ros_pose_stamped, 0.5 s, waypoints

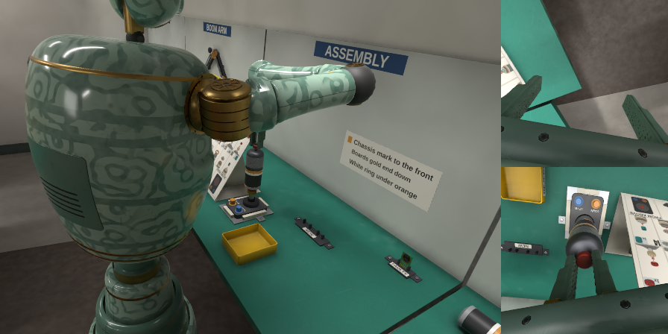R 387 -140 251, 0 0 -100, 18 98 0, 21. L 401 400 180, 0 1 -100, -42 91 1, 110. Base. Camera -451 -568 623, 80 42 -44, 50 -86 8
right_pose: {position: {x: 0.3866, y: -0.1404, z: 0.2512}, orientation: {x: -0.089, y: -0.996, z: 0.001, w: 0.000}}
right_gripper: {position: 0.0209}
left_pose: {position: {x: 0.4010, y: 0.4004, z: 0.1802}, orientation: {x: -0.213, y: 0.977, z: 0.003, w: 0.000}}
left_gripper: {position: 0.1100}
base: {forward: 0.0000, left: 0.0000, turn_left: 0.000}

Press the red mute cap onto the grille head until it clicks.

right_pose: {position: {x: 0.3861, y: -0.1404, z: 0.2417}, orientation: {x: -0.090, y: -0.996, z: 0.000, w: 0.001}}
right_gripper: {position: 0.0098}
left_pose: {position: {x: 0.4011, y: 0.4001, z: 0.1805}, orientation: {x: -0.213, y: 0.977, z: 0.003, w: 0.000}}
base: {forward: 0.0001, left: -0.0005, turn_left: 0.001}
